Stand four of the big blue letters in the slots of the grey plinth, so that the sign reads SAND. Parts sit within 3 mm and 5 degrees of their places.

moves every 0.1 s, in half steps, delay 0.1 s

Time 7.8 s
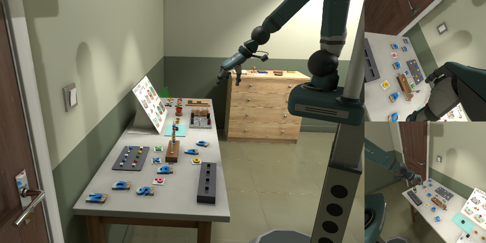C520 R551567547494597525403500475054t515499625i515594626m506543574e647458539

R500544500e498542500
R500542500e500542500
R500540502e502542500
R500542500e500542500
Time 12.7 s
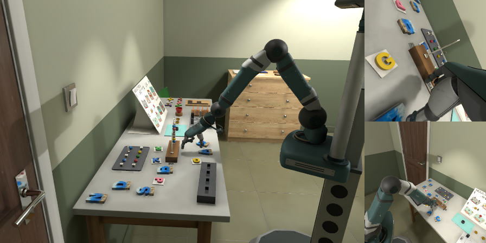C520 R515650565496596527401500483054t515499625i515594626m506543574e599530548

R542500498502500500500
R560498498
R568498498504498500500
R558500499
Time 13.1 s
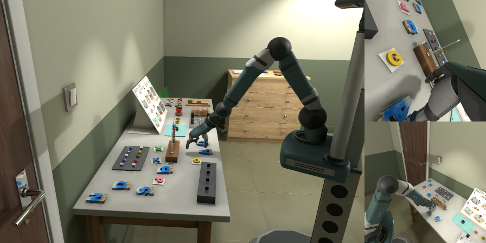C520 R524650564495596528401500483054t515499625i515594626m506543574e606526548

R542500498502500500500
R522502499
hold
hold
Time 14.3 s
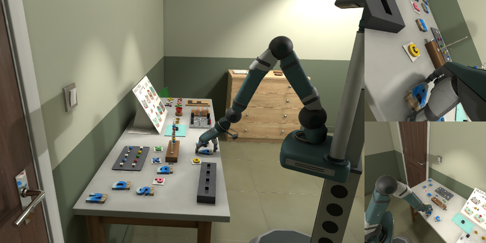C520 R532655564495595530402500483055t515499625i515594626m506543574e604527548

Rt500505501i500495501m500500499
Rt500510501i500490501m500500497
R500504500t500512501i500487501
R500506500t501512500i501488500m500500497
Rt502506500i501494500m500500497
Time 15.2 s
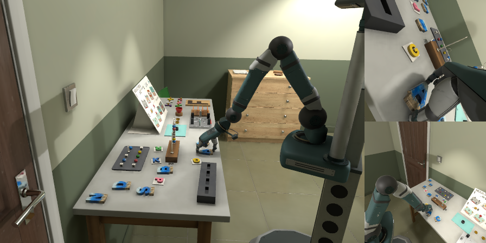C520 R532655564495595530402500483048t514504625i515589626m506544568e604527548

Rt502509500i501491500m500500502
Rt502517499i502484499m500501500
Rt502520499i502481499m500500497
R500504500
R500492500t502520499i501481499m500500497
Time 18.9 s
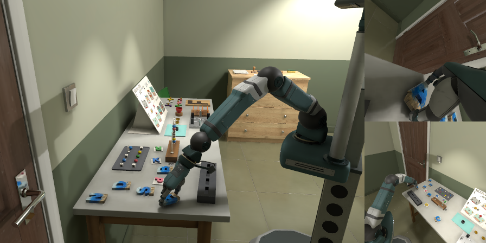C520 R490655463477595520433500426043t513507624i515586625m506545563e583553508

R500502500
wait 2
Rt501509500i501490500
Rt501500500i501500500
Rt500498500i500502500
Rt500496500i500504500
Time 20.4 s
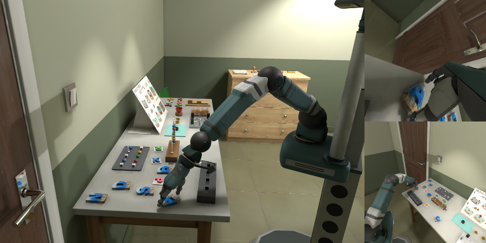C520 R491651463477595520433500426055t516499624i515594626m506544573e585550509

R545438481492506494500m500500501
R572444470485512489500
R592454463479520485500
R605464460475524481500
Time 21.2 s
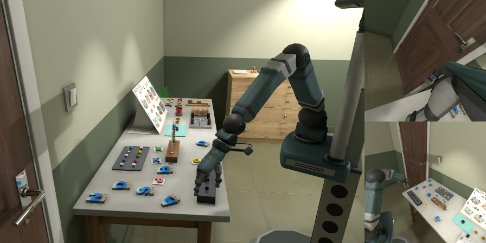C520 R531633449502600493414498449054t516500624i515594626m506544574e608529512

R573482480489510487500
R553488485494504492500
R533492490496502496500
hold
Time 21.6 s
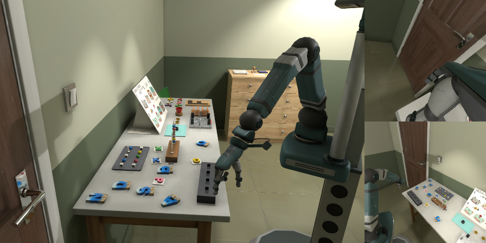C520 R540630446506599488412500452054t516500624i515594626m506544574e615525514

hold
hold
hold
B500500496
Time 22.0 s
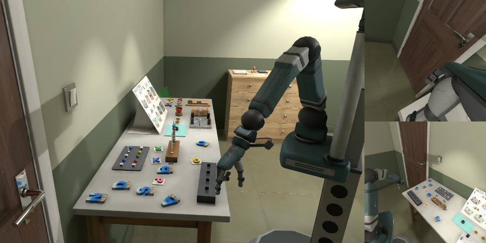C520 R541630446506599488412500452054t516500624i515594626m506544574e615525514

B500500489
B500500479
R500500502 B500500471
B500500463
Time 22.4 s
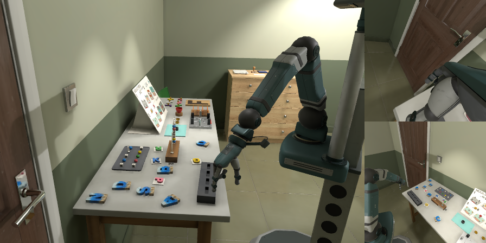C520 R535630454506599487409500458054t516500624i515594626m506544574e614525516

R500500502 B500500456
B500500448
B500500442
B500500436
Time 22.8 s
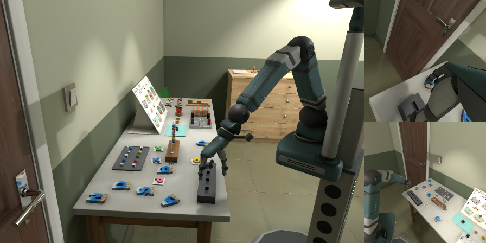C520 R526630472504599487404500470054t516500624i515594626m506544574e613525523

R498500502 B500500431
B500500427
B500500423
B500500420
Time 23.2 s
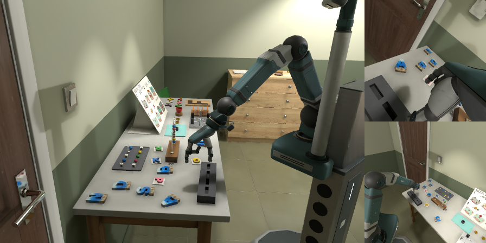C520 R516630502501599486400500492054t516500624i515594626m506544574e612525534

B500500418
B500500417
B500500416
B500500416
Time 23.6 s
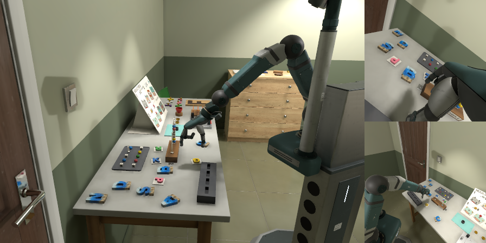C520 R513630539498599487401500516054t516500624i515594626m506544574e614525545

B500500417
B500500419
B500500423
B500500427
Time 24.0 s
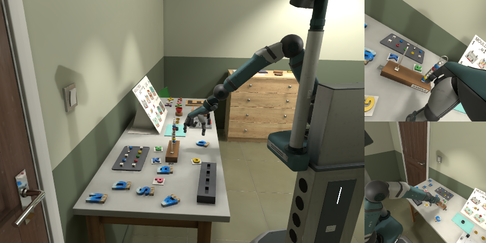C520 R519630574494599488408500540054t516500624i515594626m506544574e618525556

B500500432
B500500437
B500500443
B500500450
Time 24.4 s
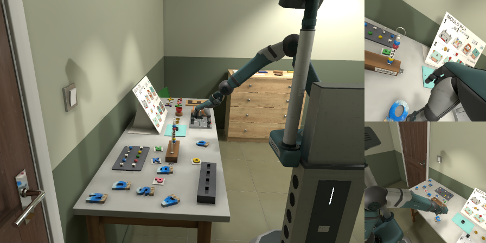C520 R531630602492599489419500558054t516500624i515594626m506544574e623525563

R501498498 B500500457
B500500464
R500500500 B500500471
R500500500 B500500480
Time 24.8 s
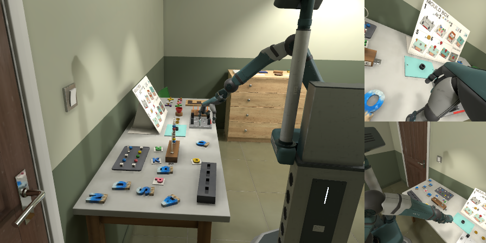C520 R538630614491599490424500565054t516500624i515594626m506544574e627525567

B500500489
R499500497
B497500498
B493500497
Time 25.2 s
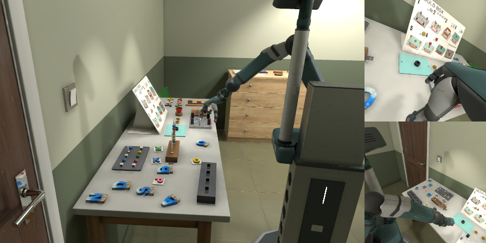C520 R540630616491599490426500567054t516500624i515594626m506544574e628525568

B488500495
B483500492
B479500490
B475500488
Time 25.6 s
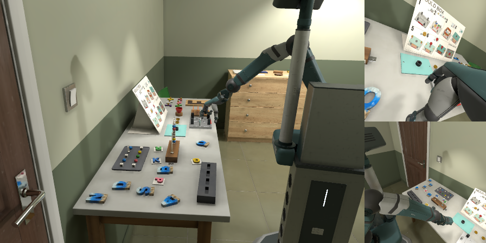C520 R540630612490599490427500568054t516500624i515594626m506544574e627525562

B471500486
B467501483
B463501481
B459501481
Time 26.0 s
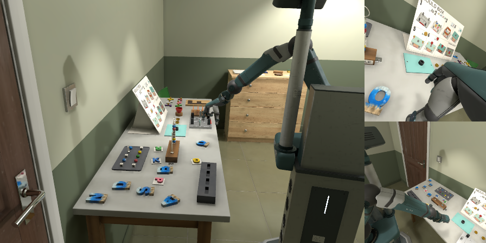C520 R541630604490599491431500572054t516500624i515594626m506544574e626525550

B456501481
R502500501 B452501478
B449501476
B445501474
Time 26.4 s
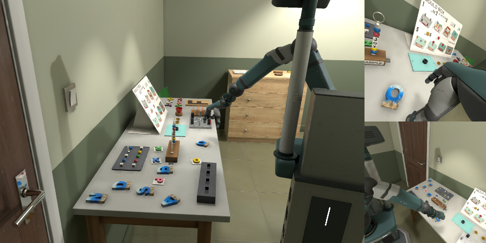C520 R541630592489599491435500576054t516500624i515594626m506544574e622525532

B442502472
B439502471
B438502471
B435502470
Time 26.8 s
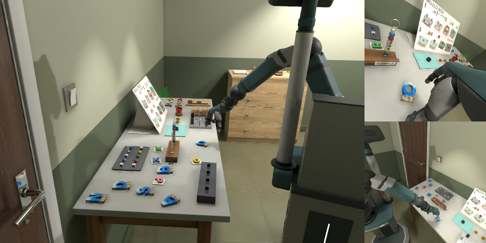C520 R541630577489599492442500582054t516500624i515594626m506544574e616525511

B433502468
B430502468
B428502467
B427502465
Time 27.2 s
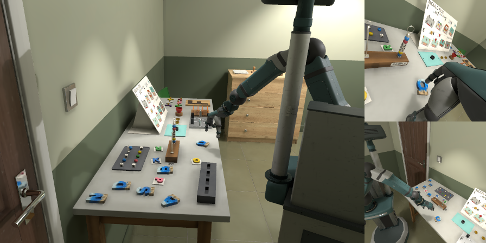C520 R538630559488599493450500587054t516500624i515594626m506544574e607525486

B426503464
B425503464
B424503465
B424503466
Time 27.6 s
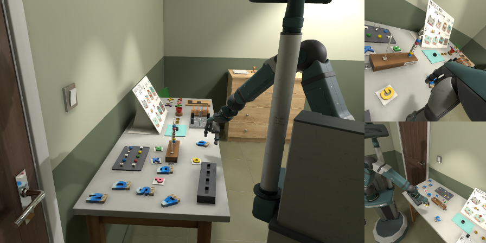C520 R534630539487599495462500592054t516500624i515594626m506544574e594525461

B423503464
B423503465
B424503465
B424503465
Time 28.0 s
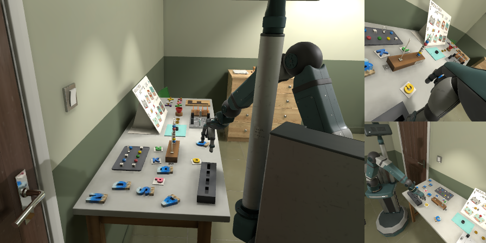C520 R527630521487599497472500596054t516500624i515594626m506544574e579525437

B425503465
B426503466
B428502467
B429502468
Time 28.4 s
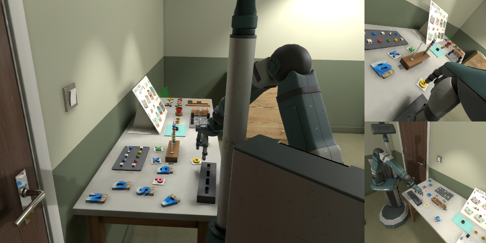C520 R519630506486599498481500598054t516500624i515594626m506544574e561525415

B430502467
B432502467
B434502469
B437502470
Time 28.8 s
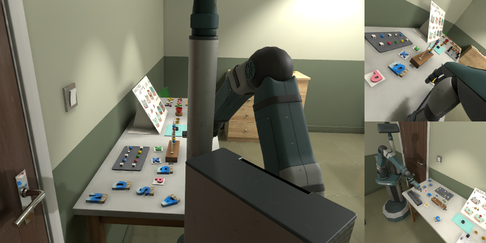C520 R510630492486599499491500600054t516500624i515594626m506544574e543525397

B440502471
B443502473
B445502475
B448502477
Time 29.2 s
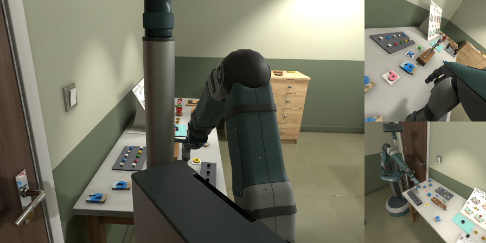C520 R502630480486599500499500600054t516500624i515594626m506544574e526525382

B452501479
B456501481
B460501482
R498498501 B463501484
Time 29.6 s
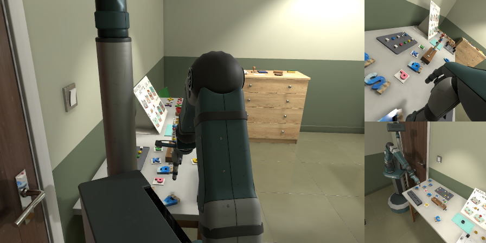C520 R494630471486599501506500600054t516500624i515594626m506544574e512525373

B467501487
R500500500 B471501488
B475501491
B479500493
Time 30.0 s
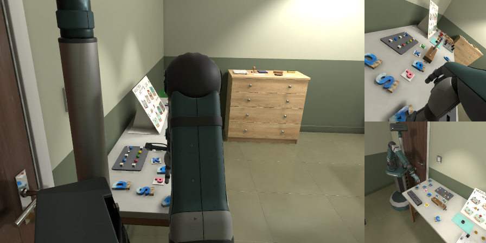C520 R489630466486599502510500599054t516500624i515594626m506544574e502525367

B484500495
B489500495
B493500496
hold
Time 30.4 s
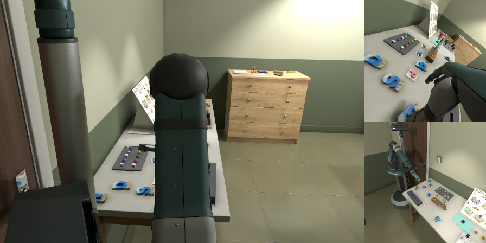C520 R486630464486599502511500599054t516500624i515594626m506544574e498525364

hold
hold
R485502509500496500500t499505500i500496500 B500500500
R465502519500494500500t499502500i500499500
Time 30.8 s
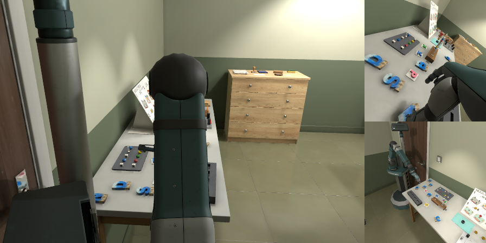C520 R484630465486599502510500599052t515501624i515593626m506544574e498525365

R445506532500490500500t500506501i500495501m500500499
R431506540500486500500t500504500i500496500m500499500
R415508548500484500500i500492500
R401508552500484500500t500502499i500499499m500500501
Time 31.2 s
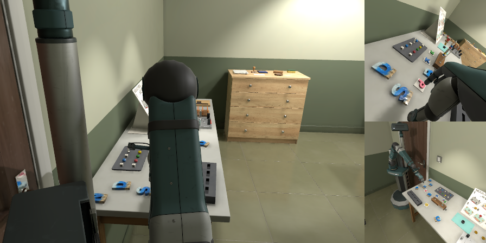C520 R468632474487599500499500600043t515506625i515585626m506543574e493530372

R394510549500482500500t500503500i500497500
R392512546502482499500t500504500i500498500
R396524541502484499500t500506500i500493500m500500499
R406540535500486500500t500502500i500499500m500500499
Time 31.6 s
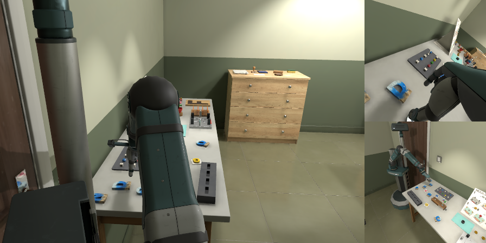C520 R448635483488599498488501599038t515510624i515582626m506544574e484540382

R435556524501490502500t500506500i500494500m500500499
R462562512t500499500i500502500m500500501
R483554503503498501500m500500501
R496538500
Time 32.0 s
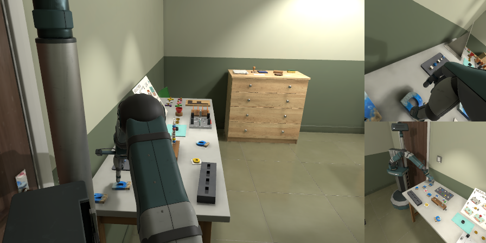C520 R439647487488599498483500599036t515512624i515582626m506543574e478550389

R500520500t500499500
hold
hold
hold
hold
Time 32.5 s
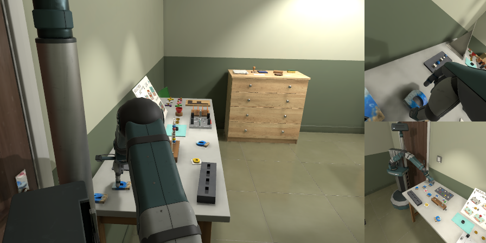C520 R439649487488599498483500599037t515511624i515583626m506544575e478551389

R501516497
R501530497
R499530498
R500522500
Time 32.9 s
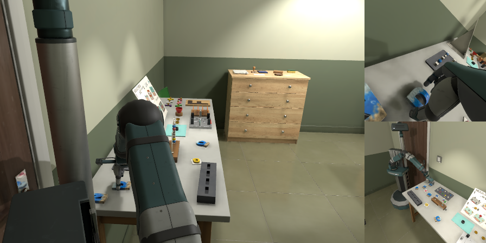C520 R439654487488599498483500599037t515511624i515583626m506544575e477553391

R500510500500500500500
hold
hold
Rt500505500i500495500
hold
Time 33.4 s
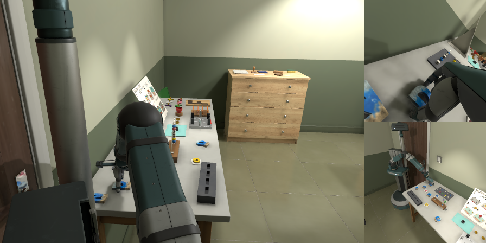C520 R439655487488599498483500599037t515511624i515582626m506544575e477554391

Rt500505500i500495500
Rt500504500i500495500
Rt500504500i500495500
Rt500504500i500495500
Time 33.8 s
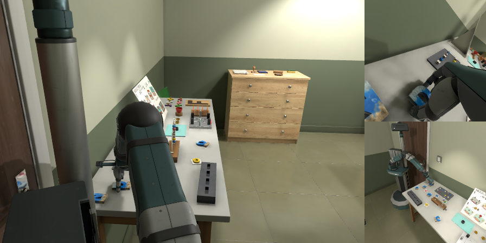C520 R439655487488599498483500599030t515515624i515575626m506544575e477554391

Rt500504500i500494500
Rt500501500i500498500
Rt501508499i501492498m500500498
Rt501515498i502485497m500500497
Rt501520496i502482495m500500497
R500502500m500500497
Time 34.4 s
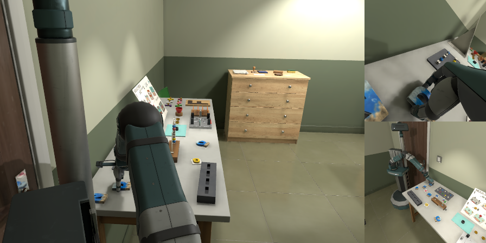C520 R439655486488599498483500599026t515516624i516571625m506544572e477554391

R500494500t501521496i501482495m500500497
R500478500t501520497m500500497
R501458494501502502500i502482496m500500497
R502442487503504505500
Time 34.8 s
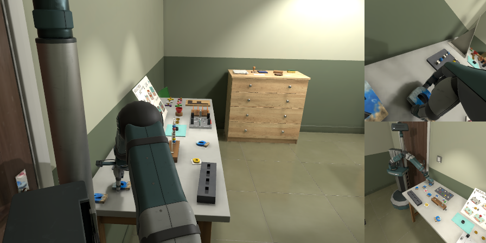C520 R439652486488599498483500599026t515517624i515571625m506544569e478551389

R503440479506512513500m500500497
R504446472511524526500
R506456468516532537500t501519496m500500497
R507466465519532542500
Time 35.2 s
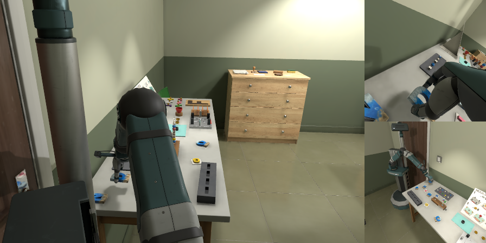C520 R439640482474596507496492600026t515517625i515572625m506544565e481540381

R507474465518532545500
R507476465517530546500m500501499
R507480465516526549500
R506484464516524549500
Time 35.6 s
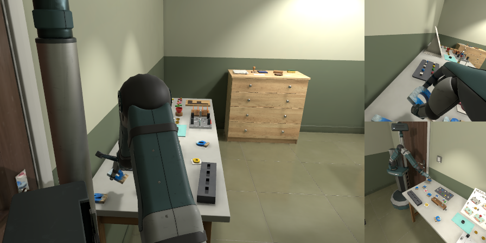C520 R439634475448581528523482596026t515518624i515572625m506544563e483534375

R505486462516520552500
R505488462514518553500
R504488460514514553500
R504488460515512554500
